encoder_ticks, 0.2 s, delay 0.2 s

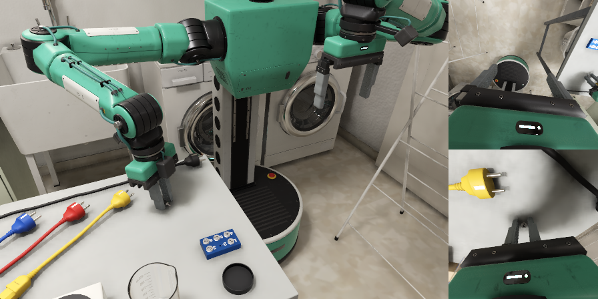R joints -43 99 38 112 95 -74 -13, 495 -475 14, 12 10 -99, -64 77 0, 20. L joints 103 2 -75 75 -81 108 -105, 571 -92 227, 0 0 -100, 0 -100 0, 110. Torso joints 518. Camera 1022 -559 507, -75 33 -57, 40 92 0
1553,3169,2484,3322,3132,1208,1901,20,3219,2073,1190,2897,1125,3273,859,110,518

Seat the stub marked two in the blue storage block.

1554,3169,2484,3321,3134,1207,1900,0,3219,2073,1190,2897,1125,3273,859,110,518
